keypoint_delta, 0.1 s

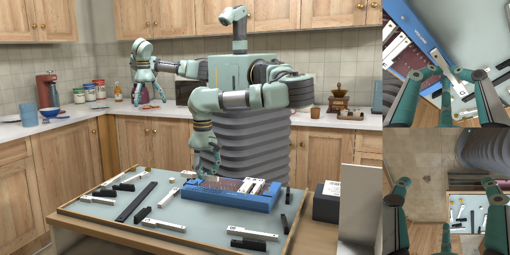R -216 228 1515, 0 100 0, 56 0 -83, 142, tips 0 -82 147, 71 41 147, -71 41 147. L 26 397 1009, 0 100 2, -53 2 -85, 15, tips 0 17 146, 13 -8 146, -13 -8 146. Base. Camera 505, -1 23 97, 100 4 0

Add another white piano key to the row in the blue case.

R500500500 L536500514502499523501500482t500495498i500503499m501503499 B500500500
